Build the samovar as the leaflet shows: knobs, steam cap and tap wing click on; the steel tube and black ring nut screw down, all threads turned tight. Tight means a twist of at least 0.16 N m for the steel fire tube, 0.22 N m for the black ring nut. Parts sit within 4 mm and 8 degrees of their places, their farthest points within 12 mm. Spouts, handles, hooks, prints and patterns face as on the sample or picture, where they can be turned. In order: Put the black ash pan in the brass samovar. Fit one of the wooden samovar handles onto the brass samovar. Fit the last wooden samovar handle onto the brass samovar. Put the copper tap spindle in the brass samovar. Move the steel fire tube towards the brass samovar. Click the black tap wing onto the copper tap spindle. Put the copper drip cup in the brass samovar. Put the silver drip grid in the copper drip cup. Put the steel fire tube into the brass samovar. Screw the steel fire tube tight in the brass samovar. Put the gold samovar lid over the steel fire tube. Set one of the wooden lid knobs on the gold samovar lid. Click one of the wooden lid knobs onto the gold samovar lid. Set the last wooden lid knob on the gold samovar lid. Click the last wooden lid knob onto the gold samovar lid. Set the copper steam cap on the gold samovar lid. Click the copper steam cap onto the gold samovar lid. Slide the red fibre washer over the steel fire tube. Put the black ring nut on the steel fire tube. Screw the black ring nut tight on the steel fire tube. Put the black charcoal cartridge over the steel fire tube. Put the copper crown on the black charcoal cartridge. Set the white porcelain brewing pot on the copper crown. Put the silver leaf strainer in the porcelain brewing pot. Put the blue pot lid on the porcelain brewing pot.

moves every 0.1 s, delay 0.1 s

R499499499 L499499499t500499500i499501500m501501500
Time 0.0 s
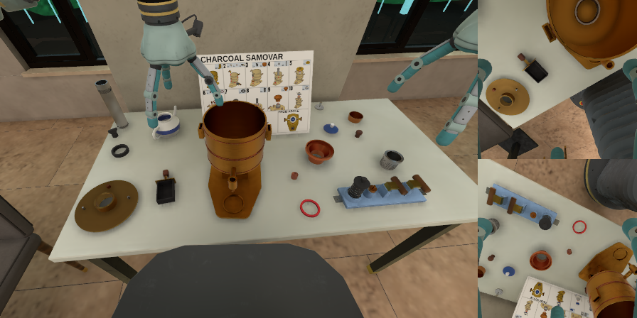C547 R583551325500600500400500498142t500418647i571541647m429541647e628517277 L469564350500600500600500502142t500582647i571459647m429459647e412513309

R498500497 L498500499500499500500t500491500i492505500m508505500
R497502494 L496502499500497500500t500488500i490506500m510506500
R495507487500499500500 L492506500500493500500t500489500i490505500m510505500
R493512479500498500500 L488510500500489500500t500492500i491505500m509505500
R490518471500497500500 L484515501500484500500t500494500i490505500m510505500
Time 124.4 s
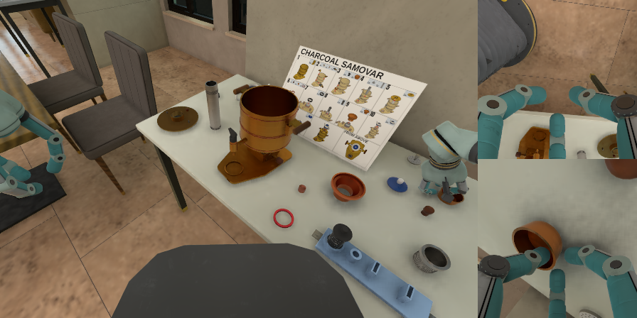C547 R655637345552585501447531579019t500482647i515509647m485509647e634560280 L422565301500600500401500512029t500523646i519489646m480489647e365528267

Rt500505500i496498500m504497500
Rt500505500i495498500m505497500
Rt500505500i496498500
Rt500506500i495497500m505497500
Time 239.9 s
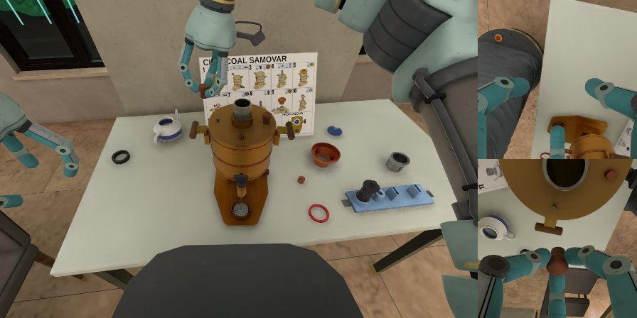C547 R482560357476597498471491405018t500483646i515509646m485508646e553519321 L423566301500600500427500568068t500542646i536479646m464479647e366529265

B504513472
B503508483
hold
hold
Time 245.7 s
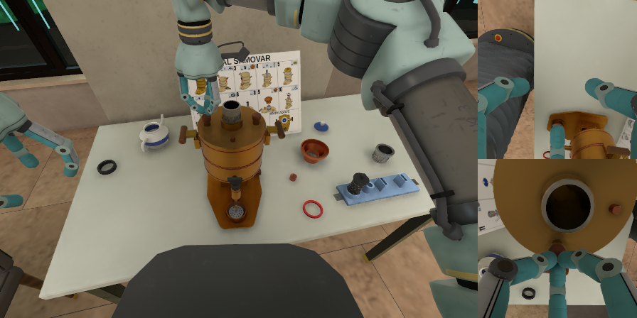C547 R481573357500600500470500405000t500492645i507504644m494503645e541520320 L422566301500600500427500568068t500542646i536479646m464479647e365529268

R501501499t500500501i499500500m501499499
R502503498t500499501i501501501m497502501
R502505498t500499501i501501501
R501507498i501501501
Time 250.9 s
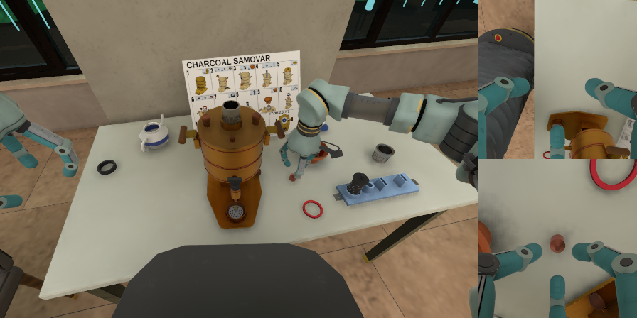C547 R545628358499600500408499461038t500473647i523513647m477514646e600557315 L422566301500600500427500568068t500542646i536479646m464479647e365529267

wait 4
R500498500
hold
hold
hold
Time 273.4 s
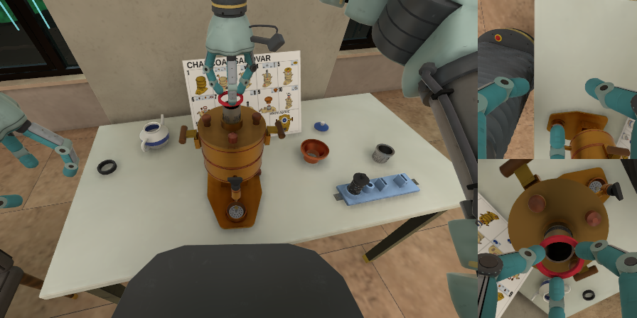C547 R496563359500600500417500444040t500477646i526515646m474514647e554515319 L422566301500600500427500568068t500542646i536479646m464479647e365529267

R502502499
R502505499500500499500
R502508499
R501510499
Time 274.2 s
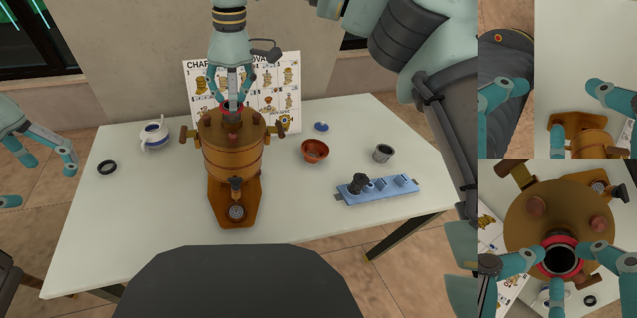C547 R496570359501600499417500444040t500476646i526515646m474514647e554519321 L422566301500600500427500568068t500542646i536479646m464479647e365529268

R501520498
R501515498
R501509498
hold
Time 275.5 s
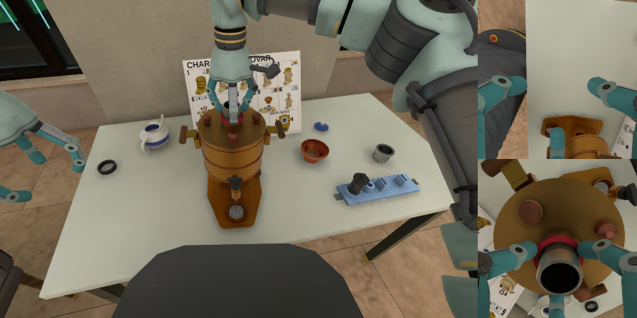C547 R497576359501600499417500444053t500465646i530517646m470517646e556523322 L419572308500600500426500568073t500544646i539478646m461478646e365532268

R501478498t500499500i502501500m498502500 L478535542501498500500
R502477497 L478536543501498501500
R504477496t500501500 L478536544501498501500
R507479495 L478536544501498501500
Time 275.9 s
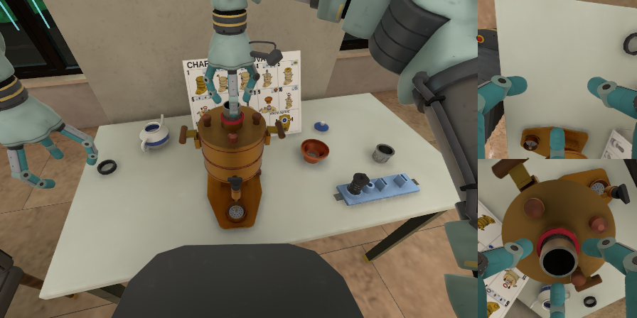C547 R497570359501600499417500444060t500462646i533519647m467519646e555519321 L411583322500600500425501566073t500544646i539478646m461477646e365537271

R512482492 L478536544501498500500
R516486489 L478536544501498500500
R520489487 L479536544501498500500
R522493484 L479537543
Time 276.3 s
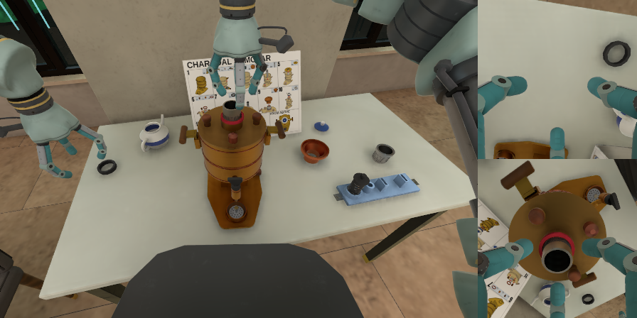C547 R501563356501600499418500443060t500462647i533519646m467519646e558515319 L402599340500600499423501564073t500544646i539478646m461477646e368542278

R526495481 L479537543501498501500
R530497478 L479537543501498501500
R536498475 L480537541501498500500
R542499471500500500500 L482538538501498500500
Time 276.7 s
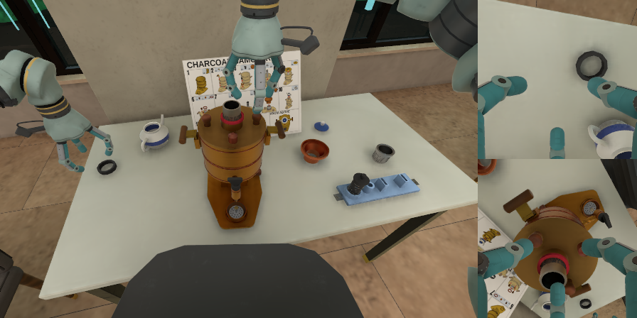C547 R509562350501600499417500444060t500462647i533519646m467519646e569513317 L394612354500600499422500562073t500544646i539478646m461477646e373548287

R547500468 L485535532
R550500465 L490530524
R552501463 L494520515501499500500
R553502462500500500500 L498512507
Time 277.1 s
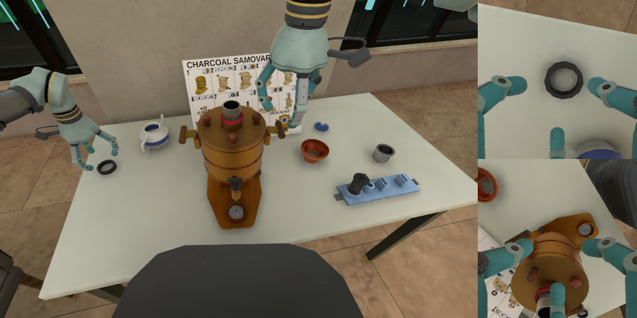C547 R527562338500600500418500443060t500462647i533519646m467519646e588514311 L387626367500600499421500561073t500544646i539478646m461477646e381556297

R554503462 L500504502
R554503463 L501501499
R554503463
R553503463
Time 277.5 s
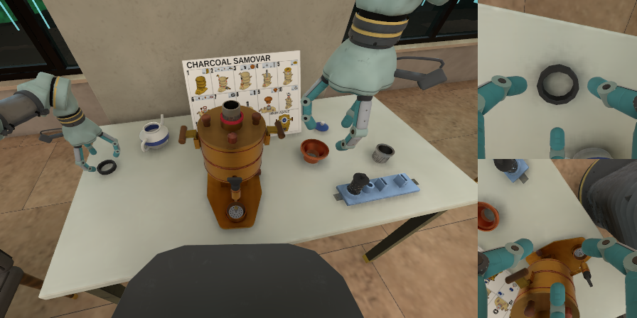C547 R546563325500600500417500444060t500462647i533519646m467519646e608517301 L387629369500600500420500560073t500544646i539478646m461477646e383558299

R553503463
R552504464
R548503467500500500500
R541503471
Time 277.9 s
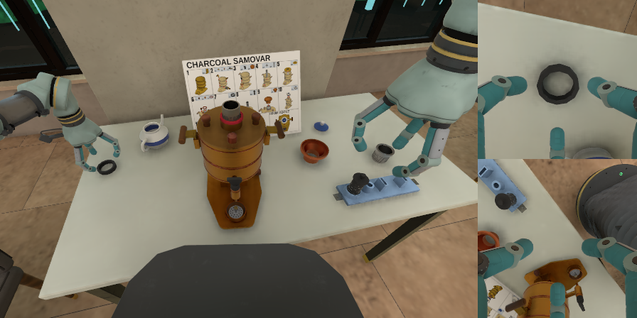C547 R565565312500600500417500444060t500462647i533519646m467519646e625522285 L387629369500600500420500560073t500544646i539478646m461477646e383558299

R530502479
R519501486
R509500493
hold
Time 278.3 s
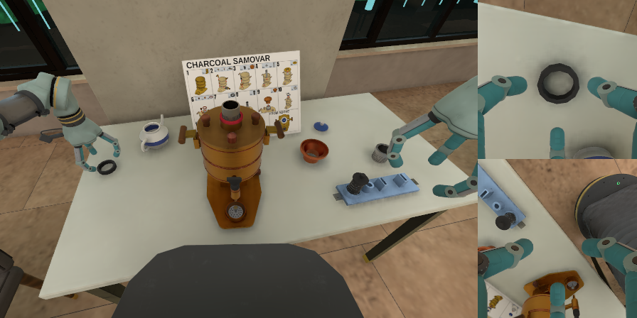C547 R576566305500600500417500444060t500462647i533519646m467519646e634527273 L387629369500600500420500560073t500544646i539478646m461477646e383558299

hold
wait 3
R499498499
hold
hold
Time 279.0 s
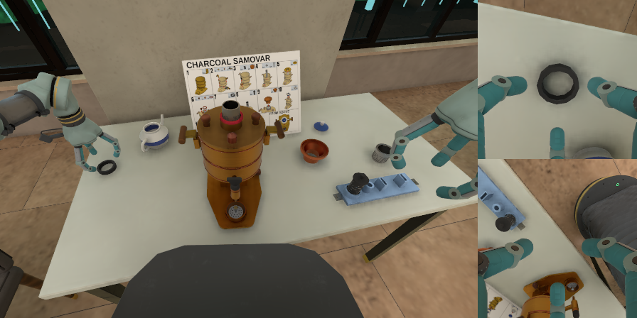C547 R576566305500600500418500443060t500462647i533519646m467519646e635527272 L387629369500600500420500560073t500544646i539478646m461477646e383558299

hold
L500502499
L500506499
L500513499
L499518499
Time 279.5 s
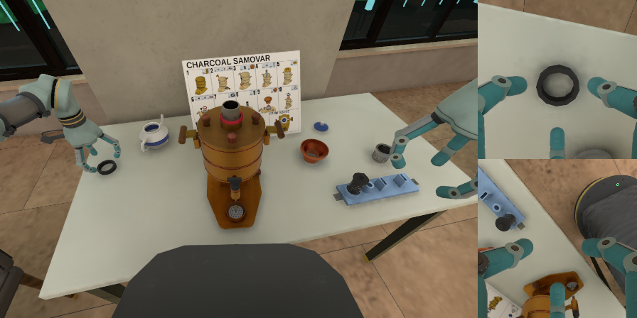C547 R576566305500600500417500443060t500462647i533519646m467519646e635527272 L387630369500600500420500560073t500544646i539478646m461477646e383559299

L499521499
L499518499t500496500i496502500m504502500
L500513498
R500499499 L500507498t500496500i496502500m504503500
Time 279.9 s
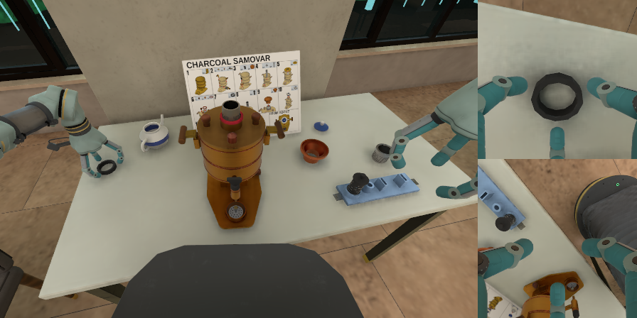C547 R576566305500600500418500443060t500462647i533519646m467519646e635527272 L386638369500600500420500560070t500543646i537479646m463478647e385563300

Lt500496500i496502500m504503500
L500500499t500496500i496502500m504503500
Lt500496500i496502500m504502500
Lt500496500i496502500m504502500
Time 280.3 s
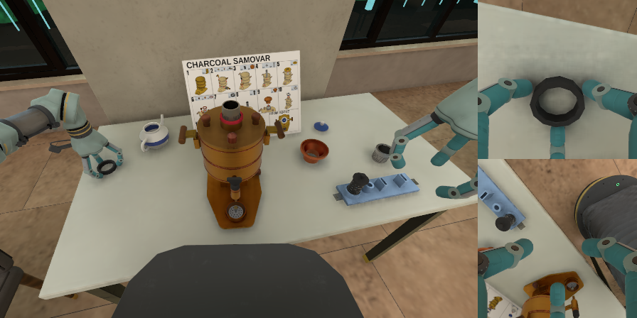C547 R576566305500600500417500443060t500462647i533519646m467519646e635527272 L386639369500600500420500560060t500538646i533481646m467481647e385564300

Lt500496500i496502500m504502500
Lt500499501i501500500m501500500
Lt500497499i494503498m507504498
Lt500491498i487507496m513507496
Lt500487496i482510494m517510494
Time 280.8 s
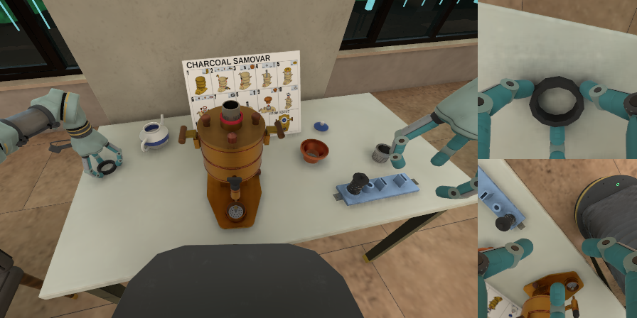C547 R576566305500600500417500443060t500462647i533519646m467519646e635527272 L386639369500600500420500560056t500536647i532482647m469482647e385564300

hold
Li484509495
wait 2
L501496499
L502492498501499500500
L505483497501497500500
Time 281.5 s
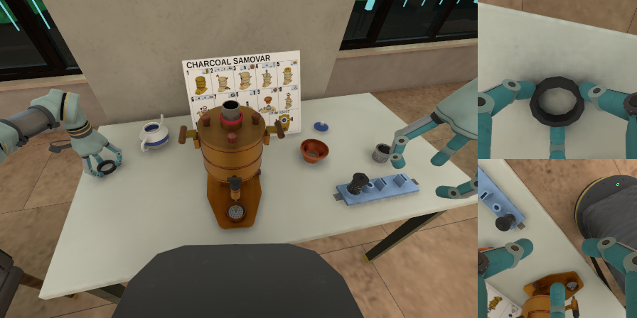C547 R576566305500600500418500443060t500462647i533519646m467519646e635527272 L386639369500600500420500560053t500534646i530483646m470483646e385564300

L510473496500494500500
L519462494500490500500
L528455492500486500500
L536453489500484500500
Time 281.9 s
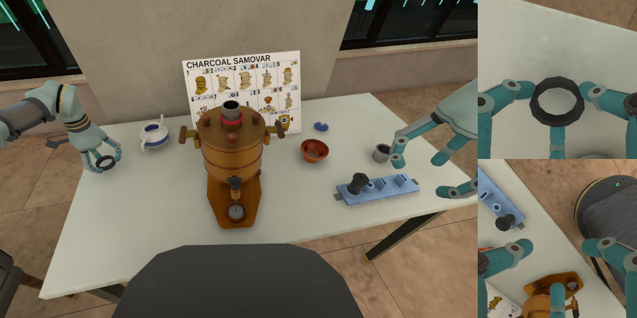C547 R576566305500600500418500443060t500462647i533519646m467519646e635527272 L389633368500600500417500556053t500534646i530483646m470483646e383560298

L541453487500483500500
L545455487500482500500
L546456487500482499500e505477504
L548457488499482499500
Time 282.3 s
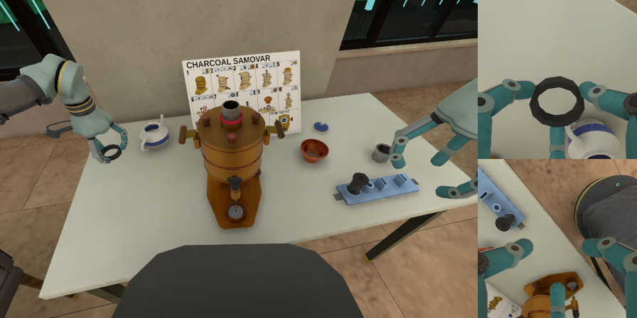C547 R576566305500600500417500443060t500462647i533519646m467519646e635527272 L402617365500600501408499539053t500534646i530483646m470483646e381551297

L549457488499482499500
L550458489499482500500
L549459489500482500500
L550460491500482500500
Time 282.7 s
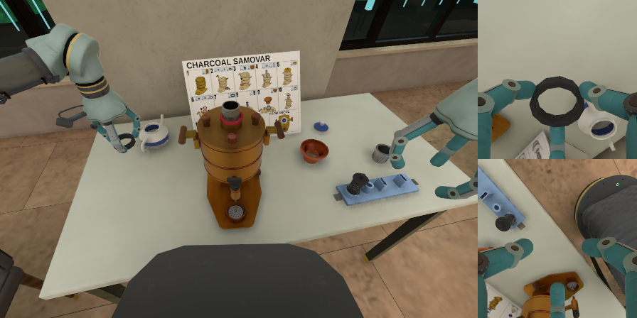C547 R576566305500600500417500444060t500462647i533519646m467519646e635527272 L419602361500600500401500516053t500534646i530483646m470483646e384543300

L550461491500482499500
L552461493500482499500
L552463493500482499500
L553464495500483500500
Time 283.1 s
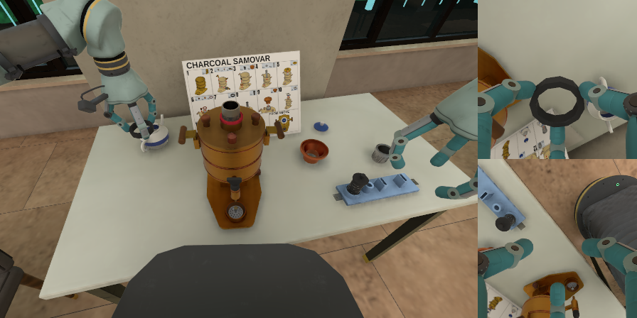C547 R576566305500600500417500443060t500462647i533519646m467519646e634527272 L437588358500600501400500494053t500534646i530483646m470483646e392536306

L553465496500483500500
L555466498500482500500
L556468498500482499500
L557470499500482499500
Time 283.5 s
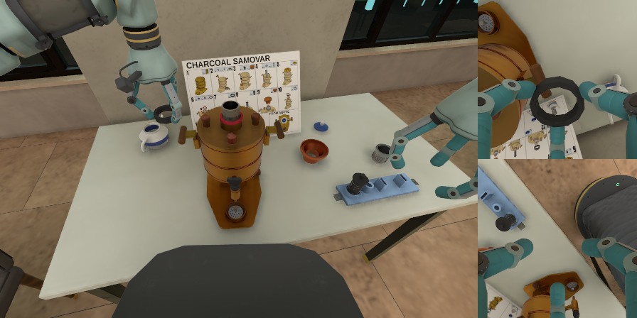C547 R576566305500600500417500443060t500462647i533519646m467519646e634527272 L459573356500600501405500469053t500534646i530483646m470483646e406529312

L557473500500483500500
L556479502500486500500
L554486502500489500500
L545495502500493500500
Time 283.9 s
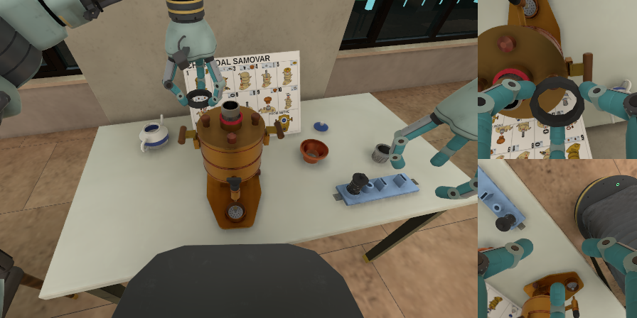C547 R576566305500600500417500443060t500462647i533519646m467519646e634527272 L481564357499600500414500449053t500534646i530483646m470483646e425523317

L534502501500496500500
L519506501
L509506500
L502503500501500499500
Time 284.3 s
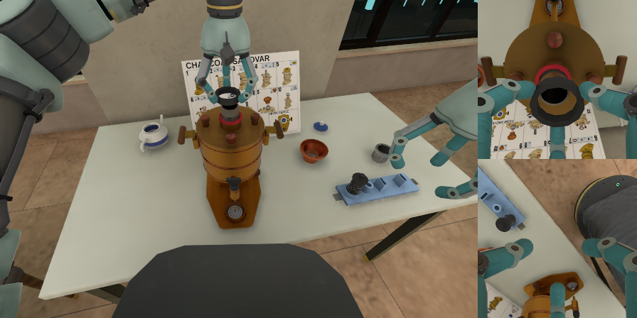C547 R575566305500600500417500444060t500462647i533519646m467519646e634527272 L494564358499600500418499443053t500534646i530483646m470483646e438522319

L500501499i484508495m515510494
hold
hold
hold
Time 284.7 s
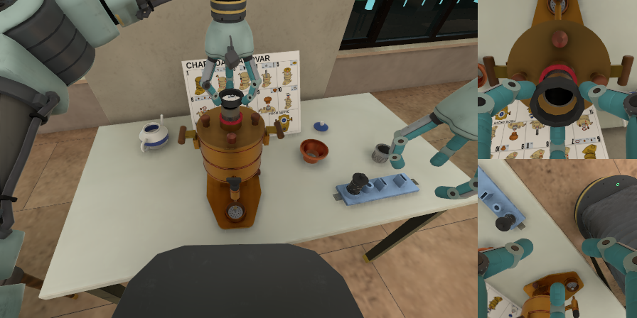C547 R576566305500600500418500443060t500462647i533519646m467519646e634527272 L496565358500600500418500443052t500534646i530483646m470483646e439523320

hold
L497499498
hold
L497499498
hold
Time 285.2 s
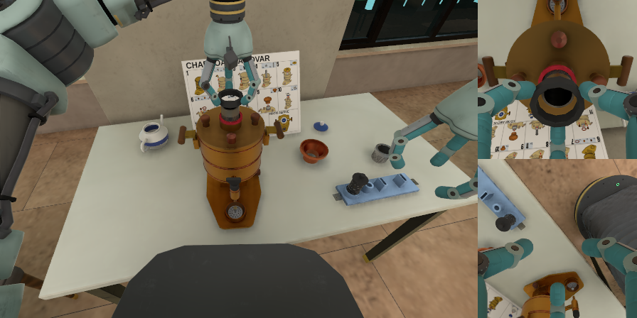C547 R576566305500600500417500444060t500462647i533519646m467519646e634527272 L495565358500600500418500443052t500534646i530483646m470484646e438523320

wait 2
L499500499
L499502499
L499504500499500500500
L499506500
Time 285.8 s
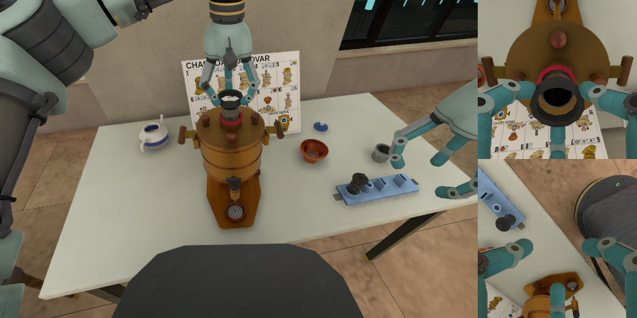C547 R576566305500600500417500443060t500462647i533519646m467519646e634527272 L495566358500600500418500443052t500534646i530483646m470484646e438524320

L499509499
L499513499
L499516499
L499517499
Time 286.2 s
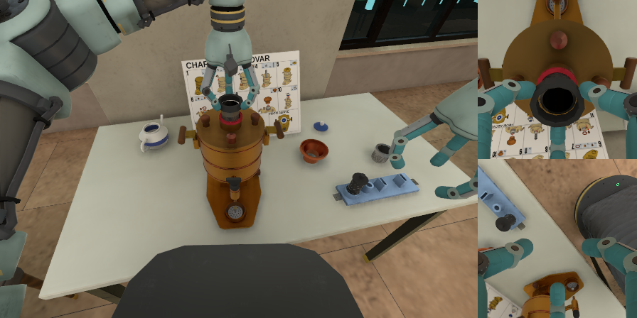C547 R576566305500600500417500443060t500462647i533519646m467519646e634527272 L495569358500600499418499443052t500534646i530483646m470484646e438526320

L499512498
L499507498
L499502498
hold
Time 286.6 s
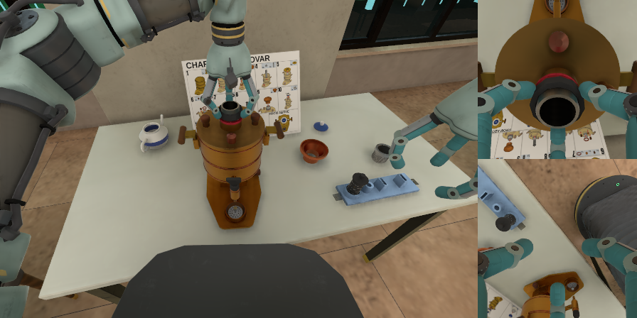C547 R576566305500600500418500443060t500462647i533519646m467519646e634527272 L495575358499600499418499443052t500534646i530483646m470484646e437530321

hold
L499500498500508500500i486509495m516509495
L499500498500519500500
L499500498500537499500
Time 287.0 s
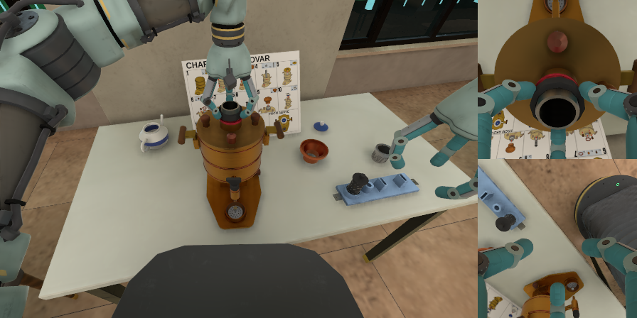C547 R576566305500600500418500443060t500462647i533519646m467519646e634527272 L495575358500600500415499448052t500534646i529483646m470484646e437530321

L499500499500552499500
L499499499500561499500
L499499498500564500500
L499499498500565500500
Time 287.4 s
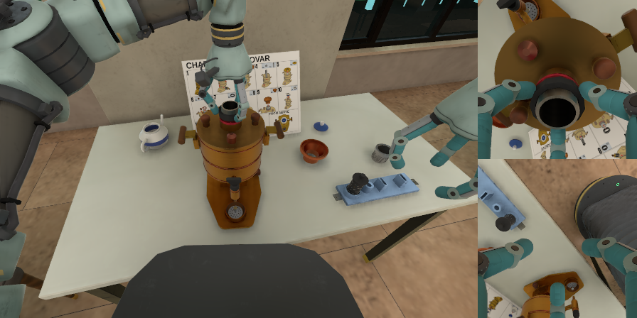C547 R576566305500600500417500443060t500462647i533519646m467519646e634527272 L495575359500600500400500508052t500534646i530483646m470484646e436527321

L499499498500565500500e503496499
L499499498500565500500
L499499498500565500500
L499499498500565500500
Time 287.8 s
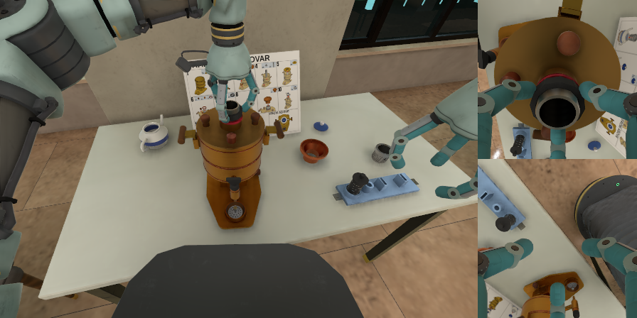C547 R576566305500600500418500443060t500462647i533519646m467519646e634527272 L495574358500600500438500578052t500534646i530483646m470484646e437525320

L499499499499565499500
L499499499499564499500
L499499499500564499500
L499499498500565500500
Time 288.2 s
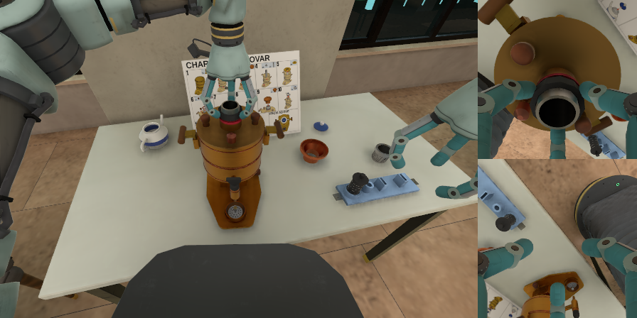C547 R576566305500600500418500443060t500462647i533519646m467519646e634527272 L495575359500600499514501599052t500534646i530483646m470484646e437522319

L499499498500565500500
L499499498500565500500
L499499499500564499500
L499499498500565499500
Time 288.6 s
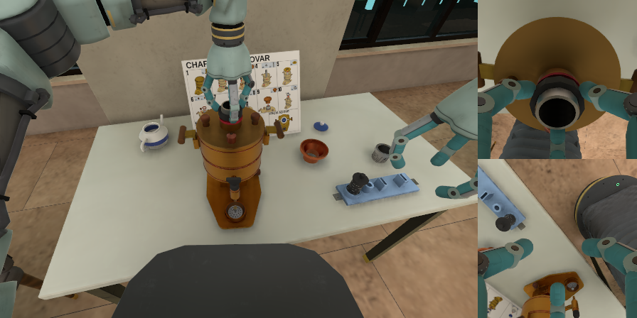C547 R576566305500600500418500443060t500462647i533519646m467519646e634527272 L495575358500600499582501558052t500534646i530483646m471483646e437519318

L499499499500565499500
L499499498500565500500
L499499499500564500500
L500499498500564500500
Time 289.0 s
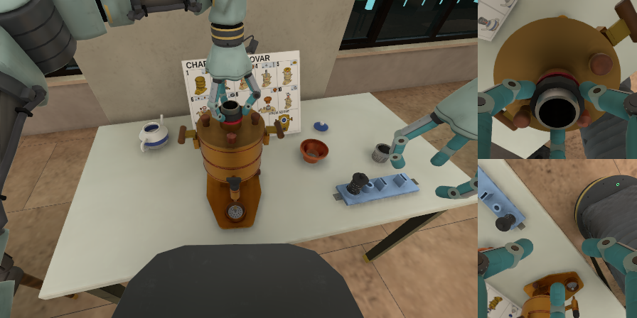C547 R576566305500600500418500443060t500462647i533519646m467519646e634527272 L495575358500600500598500481052t500534646i530483646m471483646e438517317

L499499498500565499500
L499498498500565499500
L499498499500565499500
L499498499500564500500
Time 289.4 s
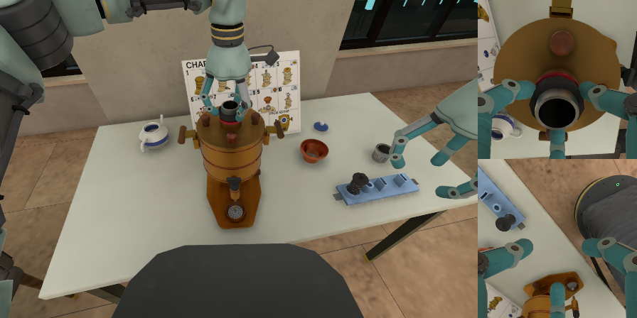C547 R576566305500600500417500443060t500462647i533519646m467519646e634527272 L495575358500600500553500415052t500534646i530483646m470483646e438516317

L499498498500561500500
L499498498500542500500
L499498498500521500500
hold
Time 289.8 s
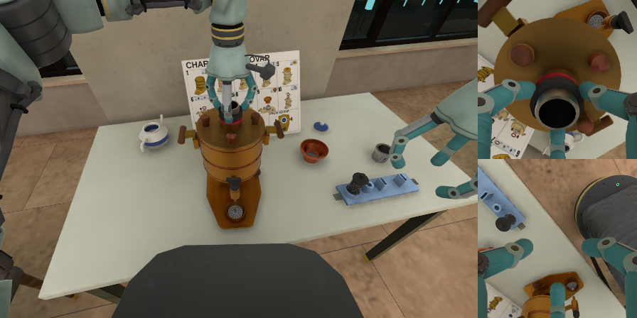C547 R576566305500600500418500443060t500462647i533519646m467519646e634527272 L495575358500600500490500400053t500534646i530483646m470483647e438515316

hold
hold
L500499499500493500500t500494498i492505498m508504498e502507503
L500500499500484500500t500501500i499500500m500501500
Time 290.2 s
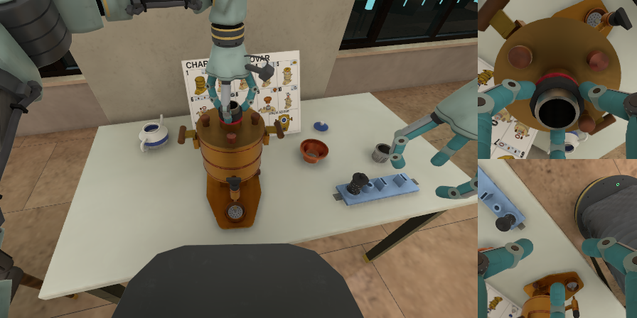C547 R576566305500600500417500443060t500462647i533519646m467519646e634527272 L495575358500600500489500401053t500534646i530483646m470483647e438515316

L500500499500465500500t500502500i501499500m499500500
L499500499501448500500t500503500i502498500m498499500
L499500499501437500500t500503500i503498500m497499500
L499499498501434499500t500503500i503498500m497499500
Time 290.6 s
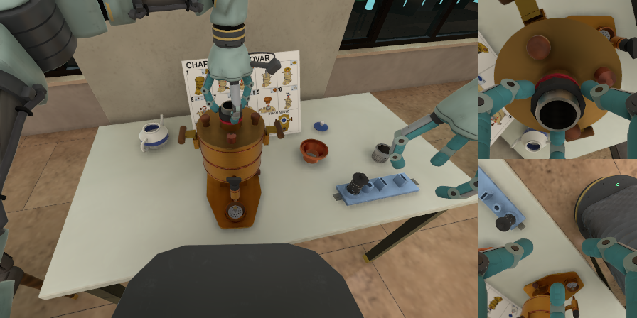C547 R576566305500600500418500443060t500462647i533519646m467519646e634527272 L495575359499600500525500403057t500537646i531482646m468482647e438517317

L499499498500434499500m498499500
L498499499500434500500t500502500i502499500m498498500
L498499499500434500500
L499499499500434500500
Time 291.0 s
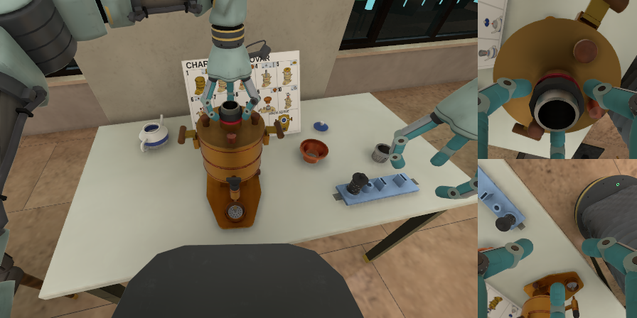C547 R576566305500600500417500444060t500462647i533519646m467519646e634527272 L495575359500600500588500453063t500540646i534480646m465480647e437518317

L499499498500433500500
L499499499500433500500
L499498499501433500500
L499498499501434500500
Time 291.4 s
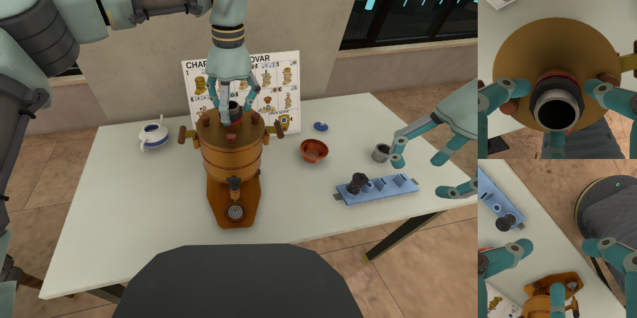C547 R576566305500600500418500443060t500462647i533519646m467519646e634527272 L495575359500600500594500534065t500540646i535480646m465479647e437519318

L499499498500434500500e501510504
L499499498500434500500
L499499499500434500500
L499499499500434500500
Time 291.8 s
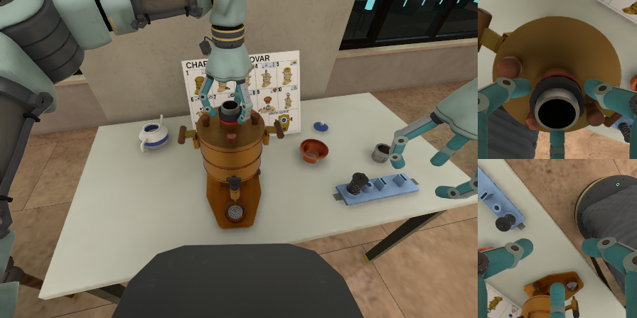C547 R576566305500600500418500443060t500462647i533519646m467519646e634527272 L495575359500600500528500596065t500540646i535480646m465479647e437521319

L499499498500433500500
L499499498500433500500
L499498499501434500500
L499499499500434500500
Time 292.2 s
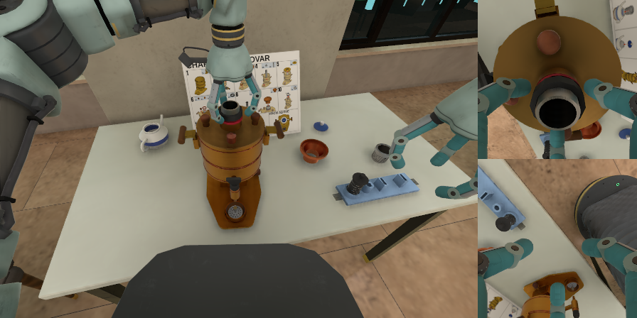C547 R576566305500600500418500443060t500462647i533519646m467519646e634527272 L495575358500600500447500585065t500540646i535480646m465479647e437523320

L499499499500434500500
L499499499500433500500e503513504
L499499499500433500500
L499499498500434500500
